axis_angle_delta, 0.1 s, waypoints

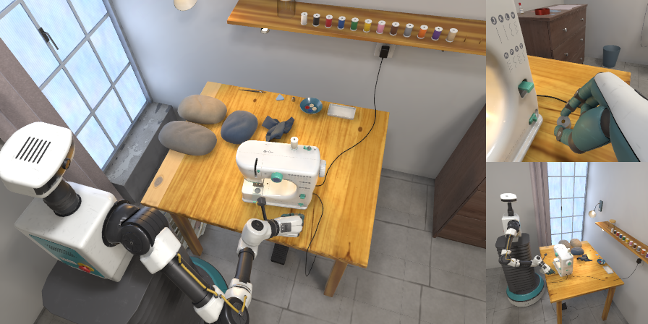R 370 -511 66, 68 -6 -73, 11 -98 18, 6, tips 15 31 124, 16 59 125, 7 45 62, -10 42 56, -22 42 51. Camera -224 -616 1286, 52 25 -82, 32 -94 -9

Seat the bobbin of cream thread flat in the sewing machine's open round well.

position: -0.6 5.7 1.4; rotation: -0.02 0.12 0.99 8.0; gripper: 0.0; thumb: 0.1 1.0 -0.3; index: 0.2 -1.1 -0.4; middle: 0.0 0.0 0.0; ring: 0.0 0.0 0.0; little: 0.1 -0.1 0.1
